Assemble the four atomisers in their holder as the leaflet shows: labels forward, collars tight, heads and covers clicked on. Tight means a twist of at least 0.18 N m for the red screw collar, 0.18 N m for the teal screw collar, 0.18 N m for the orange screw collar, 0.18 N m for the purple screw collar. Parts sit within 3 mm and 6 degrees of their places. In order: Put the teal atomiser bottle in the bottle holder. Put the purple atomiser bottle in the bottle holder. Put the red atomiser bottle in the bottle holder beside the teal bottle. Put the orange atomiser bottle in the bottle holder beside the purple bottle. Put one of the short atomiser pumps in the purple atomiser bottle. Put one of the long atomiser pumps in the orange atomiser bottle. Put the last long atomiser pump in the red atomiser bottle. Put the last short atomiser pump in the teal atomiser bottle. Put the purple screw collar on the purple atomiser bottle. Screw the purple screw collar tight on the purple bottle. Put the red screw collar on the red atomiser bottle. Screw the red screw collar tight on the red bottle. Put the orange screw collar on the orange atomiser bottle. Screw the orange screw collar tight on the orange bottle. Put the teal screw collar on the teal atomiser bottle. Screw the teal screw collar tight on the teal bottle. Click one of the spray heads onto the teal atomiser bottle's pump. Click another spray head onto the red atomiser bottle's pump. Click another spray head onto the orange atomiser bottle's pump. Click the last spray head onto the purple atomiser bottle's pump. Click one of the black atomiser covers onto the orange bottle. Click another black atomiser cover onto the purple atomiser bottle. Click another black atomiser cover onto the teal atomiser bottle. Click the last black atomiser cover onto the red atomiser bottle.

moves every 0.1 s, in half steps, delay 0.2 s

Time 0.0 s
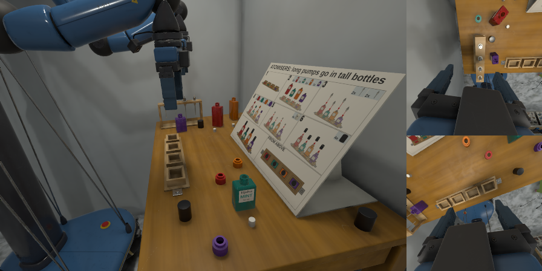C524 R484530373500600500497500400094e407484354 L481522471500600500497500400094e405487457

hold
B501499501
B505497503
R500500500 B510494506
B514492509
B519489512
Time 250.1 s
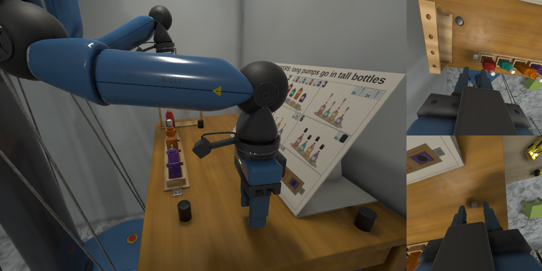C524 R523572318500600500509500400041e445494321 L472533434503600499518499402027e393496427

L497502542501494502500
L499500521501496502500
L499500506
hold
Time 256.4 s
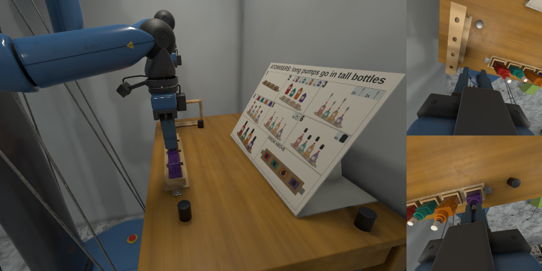C524 R481553356501600500514500401012e412496315 L470533446500600500526500403027e396496426

hold
R500508500500500500529
R500502500
R500500500
hold
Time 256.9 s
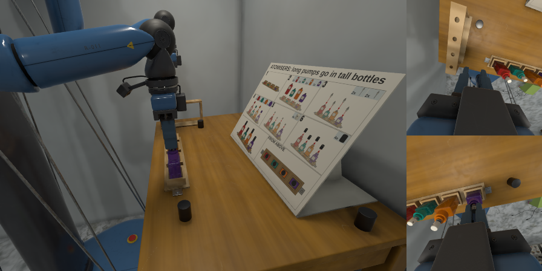C524 R481553356501600500513500401012e412496315 L470534446500600500526500403027e396496426

hold
R500496500
R499480498
R500466497
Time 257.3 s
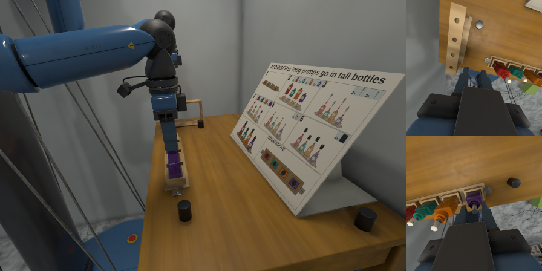C524 R481553356501600500514500401040e412496315 L471534446500600500526500403027e396496426

R508464484
R517470469500502500500
R521484456
R521502446498502501500
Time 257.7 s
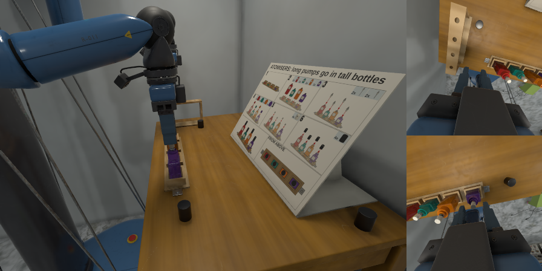C524 R481548355501600500514500401041e412496315 L471534446500600500526500403027e396496426

R521524436498502501500
R519544430500504500500
R514556426
R514562429497504500500
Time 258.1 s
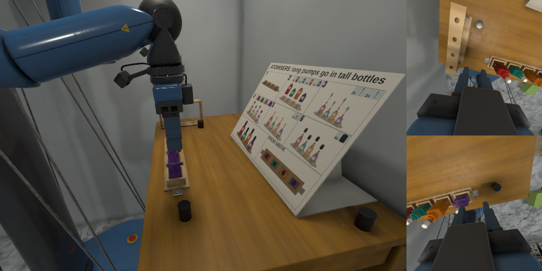C524 R486546345500600501512500401041e411496318 L471534446500600500526500403027e396496426

R510560441497504500500
R510552457
R506542475
R501530492
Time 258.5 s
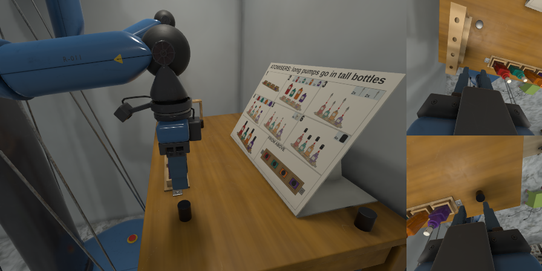C524 R489558329500600501509501400041e410496321 L471534446500600500526500403027e396496426

R499516498
hold
R500500500500502500500
hold
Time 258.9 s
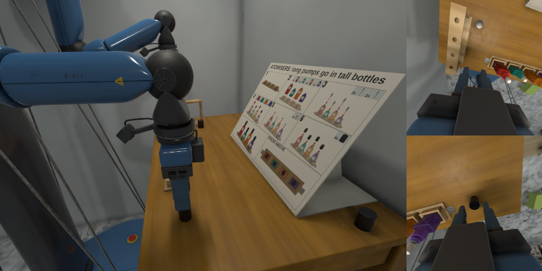C524 R490567325500600500509500400041e411496322 L471534446500600500526500403027e396496426

hold
R500520500
R500540500
R500540500
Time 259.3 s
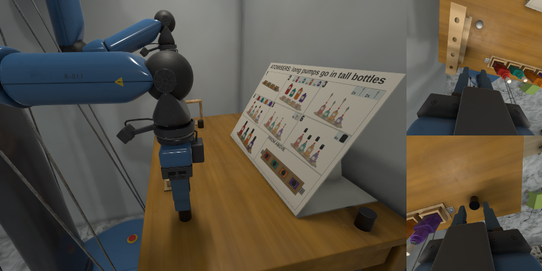C524 R490567325500600500508500400041e411496322 L471534446500600500526500403027e396496426

R500528500
R497514500
R497504500
hold
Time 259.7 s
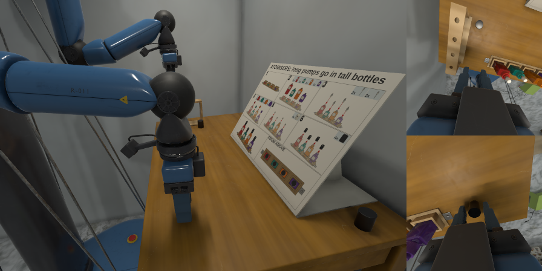C524 R490575325500600500508500400041e413496322 L471534446500600500526500403027e396496426

hold
R500500500500500500460
hold
hold
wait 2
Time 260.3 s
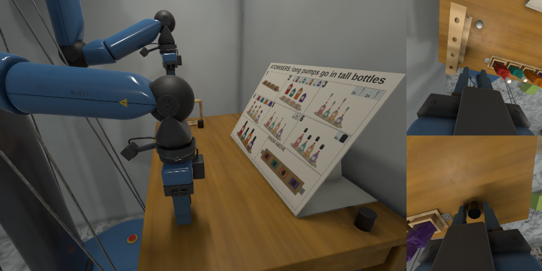C524 R490576325500600500508500400041e413496322 L471534446500600500526500403027e396496426

hold
hold
hold
R501488502
R500470503
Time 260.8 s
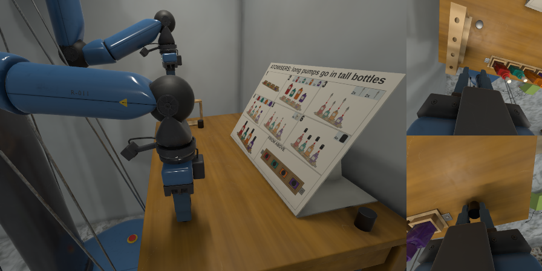C524 R490576325500600500508500400026e413496322 L471534446500600500526500403027e396496426

R494452515
R490436536
R487424553
R486416564
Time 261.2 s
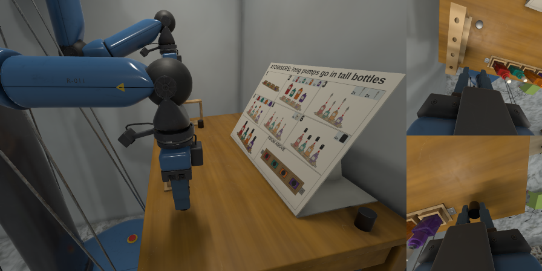C524 R489568327500600500508500400026e411496321 L471534446500600500526500403027e396496426

R488416573
R488422580
R486430587
R478440593
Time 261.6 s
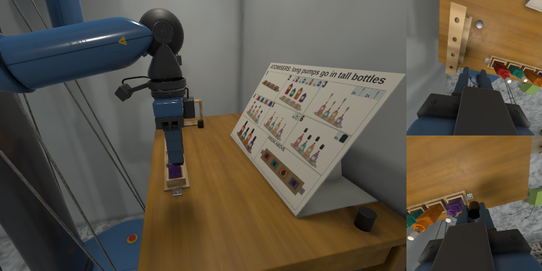C524 R487549342500600500508500400026e410495318 L471534446500600500526500403027e396496426

R475450595
R475458592
R478468583501498502500
R480478569
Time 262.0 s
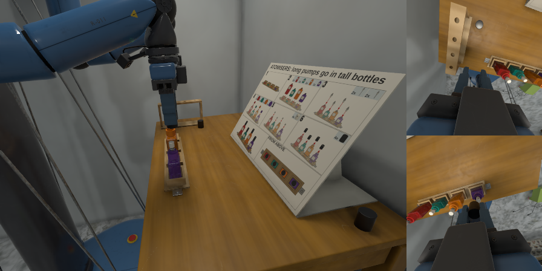C524 R482537362500600499508499400026e417496317 L471534446500600500526500403027e396496426

R485494549
R491510527
R496516511
hold
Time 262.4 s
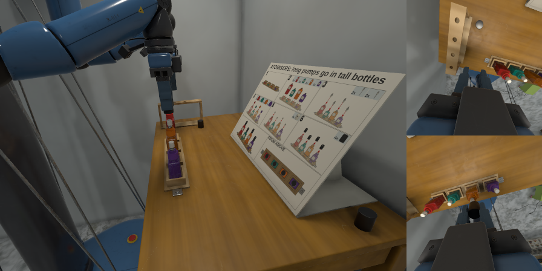C524 R478534375500600499509499400026e423497321 L471534446500600500526500403027e396496426

hold
hold
hold
hold
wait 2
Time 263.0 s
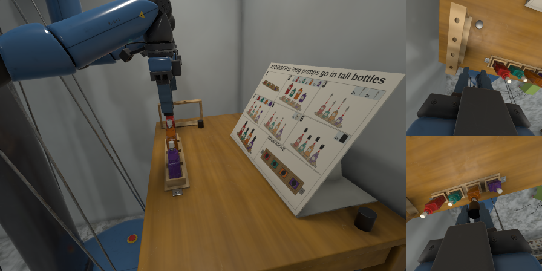C524 R478535376500600500509500400026e423497321 L471534446500600500526500403027e396496426

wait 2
R498514501
R498530501
R500536500
R499534498
R499528498
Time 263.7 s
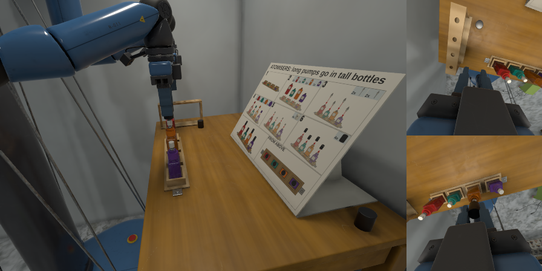C524 R478539376500600500509500400026e423497321 L471534446500600500526500403027e396496426

R500522500
R500512500
hold
hold
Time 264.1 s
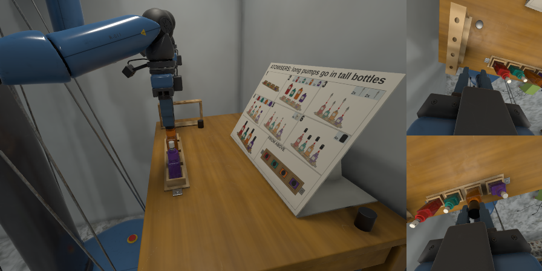C524 R478545376500600500509500400026e422497320 L471534446500600500526500403027e396496426

R500504500
R500512500
R500516500
R500520500
hold
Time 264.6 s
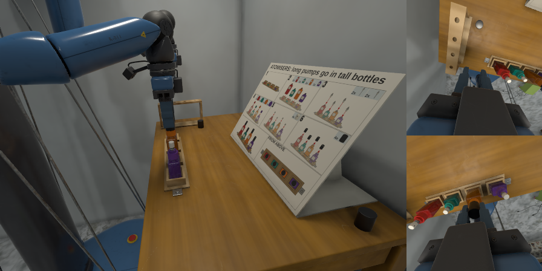C524 R478546376500600500509500400026e422496320 L471533446500600500526500403027e396496426

hold
R500510500500500500515
R500502500
R500500500
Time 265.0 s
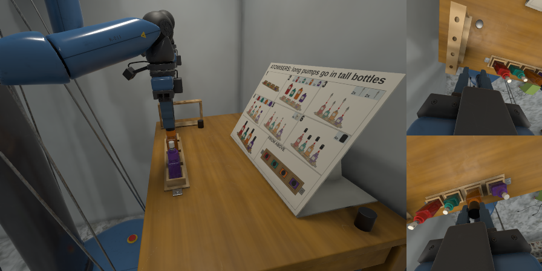C524 R478546376500600500509500400026e422497320 L470534446500600500526500403027e396496426

hold
hold
R499496498
R500478500
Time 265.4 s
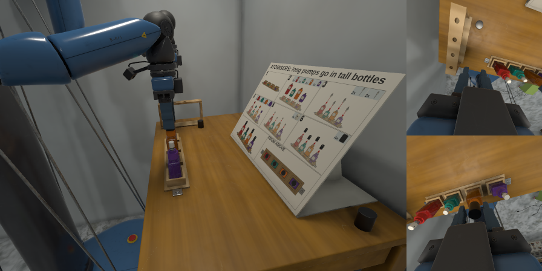C524 R478546376500600500509500400041e422497320 L471534446500600500526500403027e396496426

R502460499
R511456491499498498500
R525462480499494496500
R543474464501490494500
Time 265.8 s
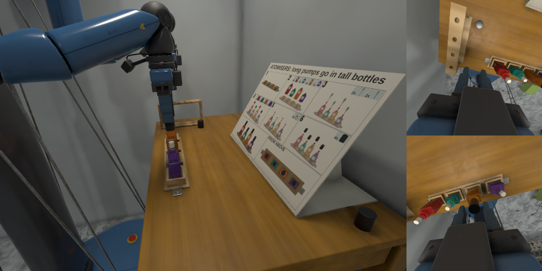C524 R478540375500600500509500400041e422497320 L471534446500600500526500403027e396496426

R560486446501486492500
R574496433501482489500
R583500424503478488500
R585502420503476485500
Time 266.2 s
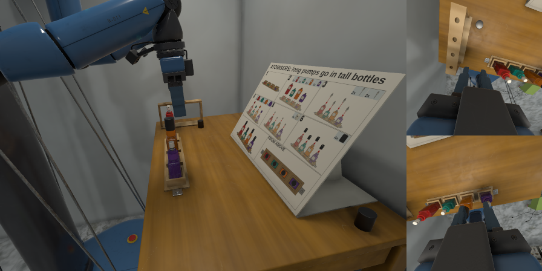C524 R489535366506600501518500402041e422497321 L471534446500600500526500403027e396496426

R583504418502474483500
R582504417504472482500
R579504416505472484500
R579504416506472485500
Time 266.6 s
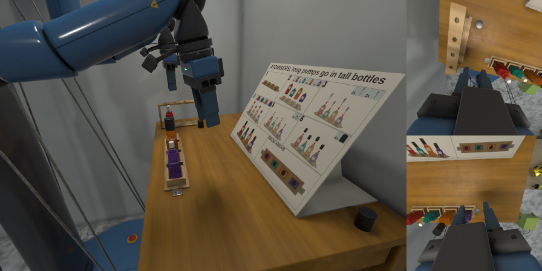C524 R507536348515599507536501407041e423497322 L471534446500600500526500403027e396496426

R582504419508472484500
R583504421508472484500
R584504423508474484500
R589504429509474485500
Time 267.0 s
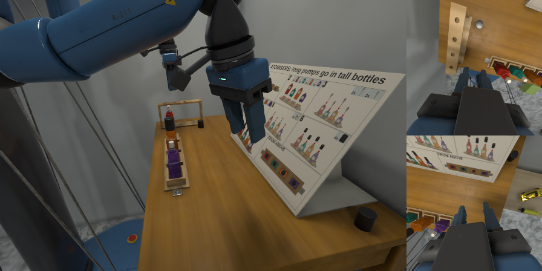C524 R525537330524596517556501417041e431496322 L471534446500600500526500403027e396496426

R595506437509476488500
R600506453510478490500
R605506469508482491500
R605508489505486494500
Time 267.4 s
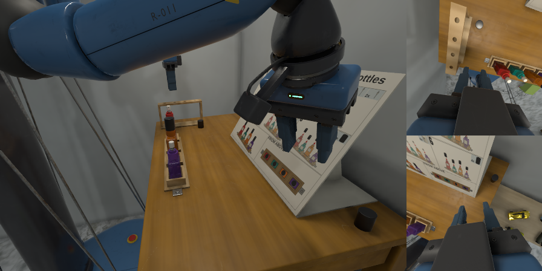C524 R545538315529591529571500429041e448493317 L471534446500600500526500403027e396496426

R602512508504492495500
R587518519
R565522523
R537524519499500498500
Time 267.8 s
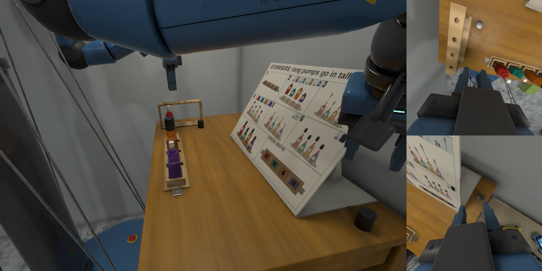C524 R568541313529589536577500436041e471483311 L471534446500600500526500403027e396496426

R516526511
R504518505500500500500
hold
hold
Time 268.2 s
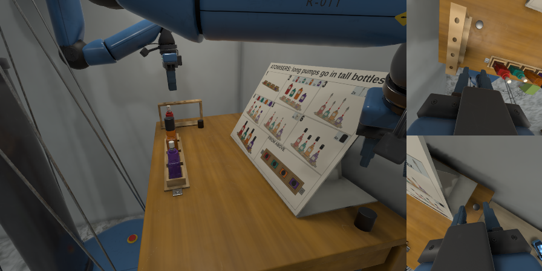C524 R575546316529589536577500436041e481476311 L471534446500600500526500403027e396496426

hold
R501510502e500510500 L500510500e500510500
R501526502e500524500 L500526500e500526500
R500540500e500538500 L500540500e500538500
R500548500e502540499 L500548500e499542498
